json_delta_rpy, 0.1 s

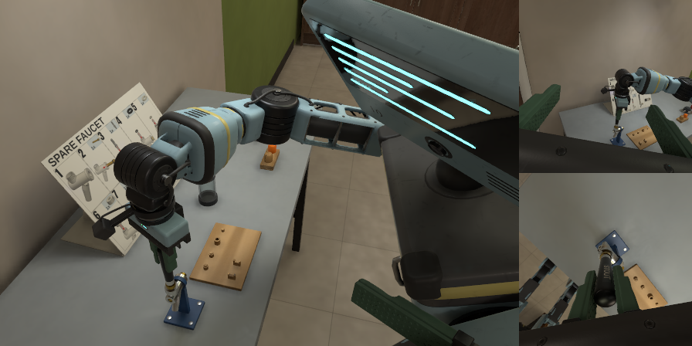R 539 24 217, 0 0 -100, 84 -55 0, 20. L 284 326 537, 80 -60 -7, -60 -79 -14, 110. Base. Camera 309 472 795, 10 -78 -62, -99 -14 1

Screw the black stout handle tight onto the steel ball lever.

{"right": {"rotation": {"roll": -0.3, "pitch": 0.0, "yaw": -11.5}, "grip": 0.14}}
